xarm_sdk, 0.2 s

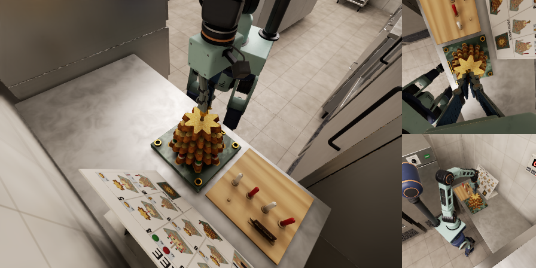R 443 59 242, -1 0 -100, 94 -35 0, 5. Base. Camera 781 153 608, -55 -14 -82, -40 91 11
arm.set_servo_cartesian([443.2, 59.4, 241.6, -179.8, 0.3, 69.8])
arm.set_gripper_position(31)
base.move(0.0, 0.0, 0.0)

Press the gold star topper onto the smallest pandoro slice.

arm.set_servo_cartesian([444.0, 59.4, 240.8, -179.8, 0.3, 69.8])
arm.set_gripper_position(2)
base.move(-0.1, 0.1, 0.0)
